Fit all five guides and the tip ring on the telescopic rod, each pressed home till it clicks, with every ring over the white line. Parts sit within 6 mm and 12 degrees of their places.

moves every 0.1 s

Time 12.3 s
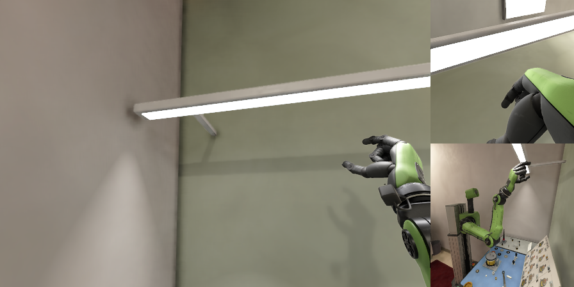C485 R583481364477460589568429485036t515512625i515582625m506544574r490540566e574589314 E495485

R513504480515502489500
R514506476514501488500
R514505474512500486500
R512503472510499484500
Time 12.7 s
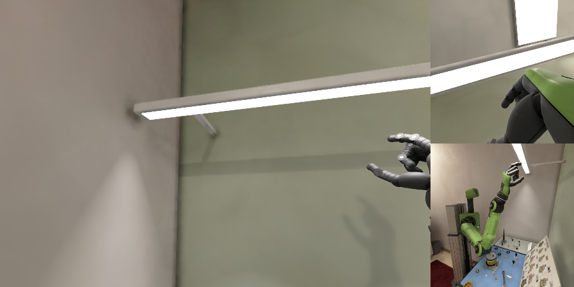C485 R589484353469449580554421470036t515512625i515581625m506544574r490540566e590596303 E495485

R509501472508498483500
R505500473505498482500
R502500475503498482500
R499499476502498482500
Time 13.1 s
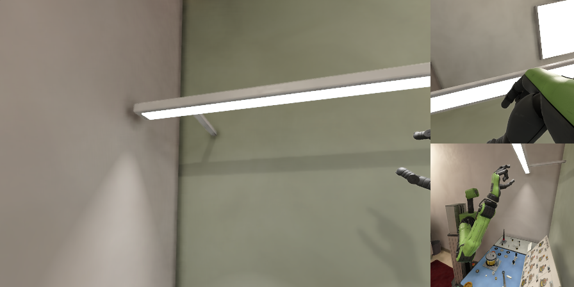C485 R591487341454453576533412466036t515512625i515581625m506544574r490540566e607595284 E495485

R497499478500497481500
R496500479498497481500
R495501480496498482500
R493502480495498482500
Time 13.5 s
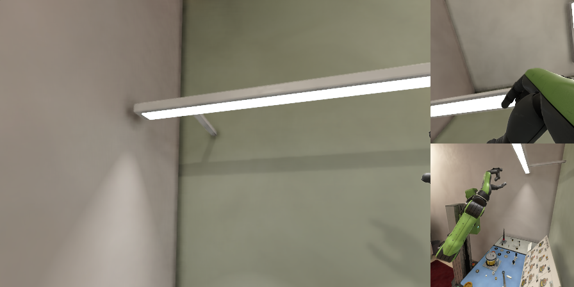C485 R590490331441470575510405470036t515512625i515581625m506544574r490540566e617587266 E495485

R491502481494498482500
R491502482493498482500
R490503483492498483500
R489503483491498484500
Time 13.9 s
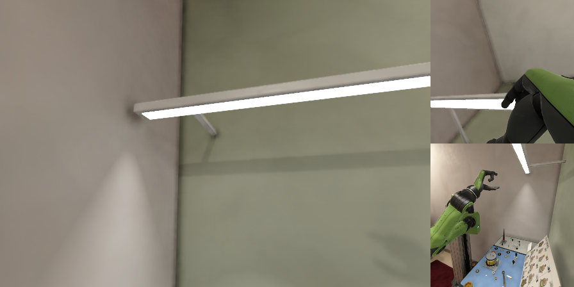C485 R586494322434494575486403481036t515512625i515581625m506544574r490540566e621576249 E495485

R489503483490498484500
R489503483489499484500
R488503484489499484500
R488503484488500485500
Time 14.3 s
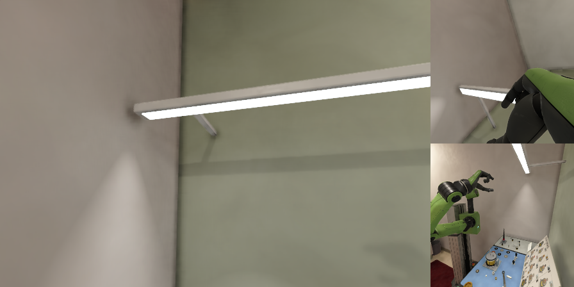C485 R583498314435521573464407495036t515512625i515581625m506544574r490540566e619563235 E495485

R488503485488500486500
R487502485488500486500
R487501485487501486500
R486500486487501487500
